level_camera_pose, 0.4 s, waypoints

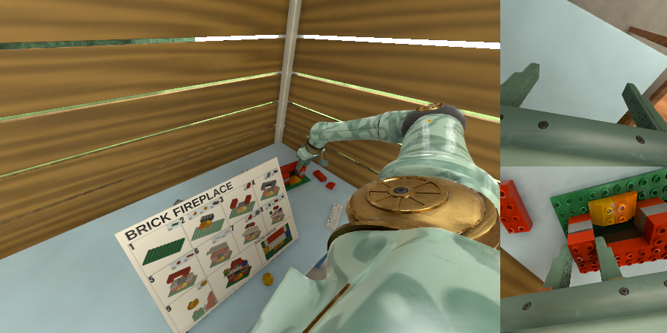R 241 501 595, -12 97 22, -88 0 -47, 31. L -382 300 -132, -1 100 0, -66 0 -75, 110. Base. Head -48 40. Camera 1309, 0 64 77, 100 0 0
R560625399488597522412500453031 L404575217499600500434500425110 B500500500 E500500

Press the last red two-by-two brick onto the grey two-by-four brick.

R561628399489597522412501453021 L404575217500600500433500426110
